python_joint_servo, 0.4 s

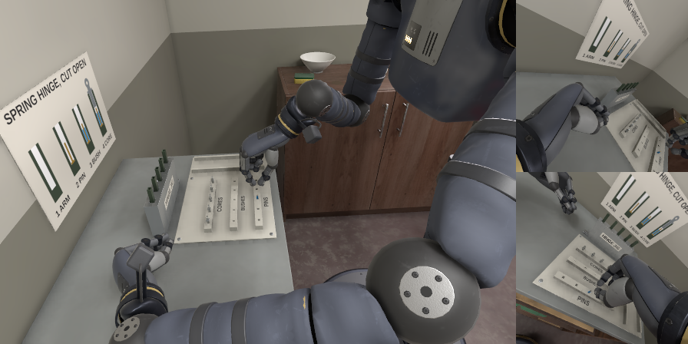R joints 7 10 -48 123 -20 -92 46, 413 -30 64, 9 0 -100, 100 -3 9, 0, tips 15 37 123, 16 55 124, 7 43 73, -10 40 65, -21 39 59. L joints 44 30 -51 46 135 -63 -26, 592 140 69, -37 -86 -34, -92 40 0, 0, tips 13 -39 123, 21 -48 125, 4 -49 125, -12 -51 122, -28 -53 110. Torso joints 789. Base. Camera 436 547 499, -4 -81 -58, -100 7 -3
right.servo_j([0.129, 0.170, -0.838, 2.142, -0.350, -1.614, 0.804])
right.gripper.move(0.000)
right.move_thumb(0.015, 0.037, 0.123)
right.move_index(0.016, 0.055, 0.124)
right.move_middle(0.007, 0.043, 0.073)
right.move_ring(-0.010, 0.040, 0.065)
right.move_little(-0.021, 0.039, 0.059)
left.servo_j([0.765, 0.529, -0.888, 0.805, 2.360, -1.104, -0.449])
left.gripper.move(0.000)
left.move_thumb(0.013, -0.039, 0.123)
left.move_index(0.021, -0.048, 0.125)
left.move_middle(0.004, -0.049, 0.125)
left.move_ring(-0.012, -0.051, 0.122)
left.move_little(-0.028, -0.053, 0.110)
torso.move(0.789)
base.move(0.000, 0.000, 0.000)

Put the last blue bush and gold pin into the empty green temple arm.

right.servo_j([0.125, 0.171, -0.840, 2.139, -0.353, -1.608, 0.808])
right.gripper.move(0.003)
right.move_thumb(0.015, 0.033, 0.124)
right.move_index(0.015, 0.060, 0.125)
right.move_middle(0.007, 0.043, 0.074)
right.move_ring(-0.010, 0.041, 0.066)
right.move_little(-0.021, 0.039, 0.060)
left.move_thumb(0.014, -0.042, 0.123)
left.move_index(0.022, -0.050, 0.125)
left.move_middle(0.004, -0.049, 0.124)
left.move_little(-0.027, -0.054, 0.110)
